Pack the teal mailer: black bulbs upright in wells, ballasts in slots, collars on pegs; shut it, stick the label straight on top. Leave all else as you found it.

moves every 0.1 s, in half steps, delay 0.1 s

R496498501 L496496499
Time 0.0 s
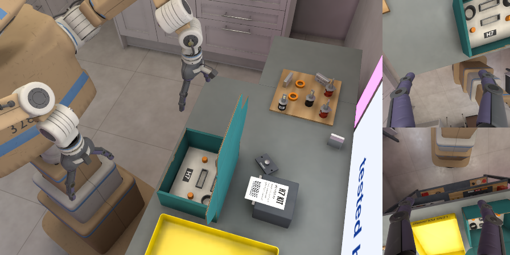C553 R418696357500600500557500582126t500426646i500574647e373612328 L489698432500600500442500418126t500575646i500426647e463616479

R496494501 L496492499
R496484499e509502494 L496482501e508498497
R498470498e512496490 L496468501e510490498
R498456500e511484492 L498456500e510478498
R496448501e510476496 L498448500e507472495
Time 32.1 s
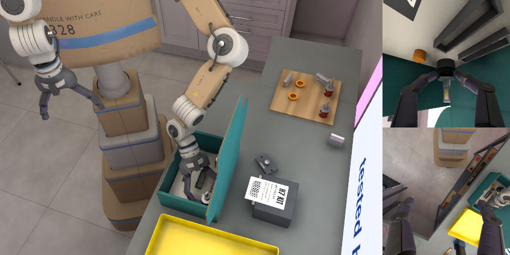C553 R410661387500600500598500518126t500426646i500574647e358585394 L495736357527572437592499539036t500527646i500474646e514644422

hold
hold
L498466502t500498500i500503500
L498434502t500493499i500510498
L498418500t500497499i500504499e520460499
L499422508t500501500i500499500
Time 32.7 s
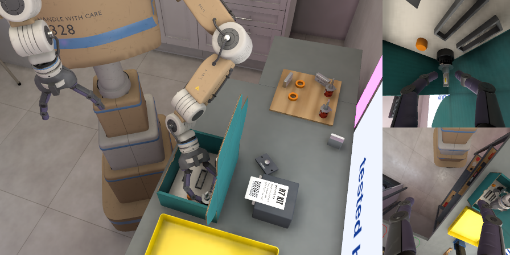C553 R410661387500600500598500518126t500426646i500574647e358585394 L495728357527572437592499539030t500524645i500478646e516641423

L505438544505498505500t500503501i500496501
L512454583508498511500
L519468604510496512500e556480543
L524476609511496514500e554480554
L529482613512496514500e561480565
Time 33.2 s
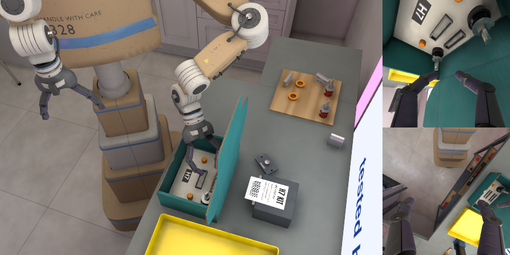C553 R411661387500600500598500518126t500426646i500574647e358585394 L498715374522578441591505540035t500526646i500475646e528634430

L533486612514496514500e563482577
L538488607514496514500e562482595
L544490606514498514500e562476617
L552492607517498515500e556476643
L555492598514496514500
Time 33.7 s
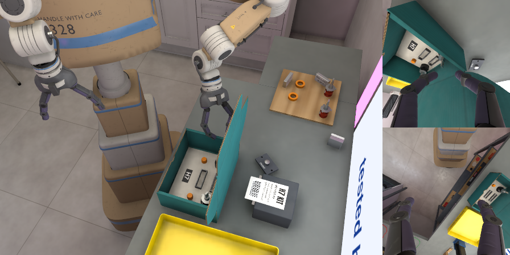C553 R411661387500600500598500518126t500426646i500574647e358585394 L509712404513587451589512544035t500526646i500475646e545628454

L561494597514496512500
L564496591516498512500
L573498585516498512500
L578500580516498510500
L584502579515498508500
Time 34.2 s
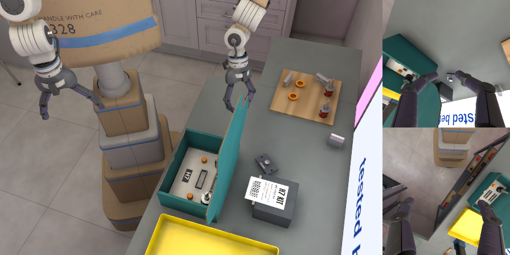C553 R410661387500600500598500518126t500426646i500574647e358585394 L527712428503593464586515548035t500526646i500475646e550621493

L585504573515498506500e483492566
L590504568515498504500
L592504566514498502500
L594506563514498500500
L595506559514496500500
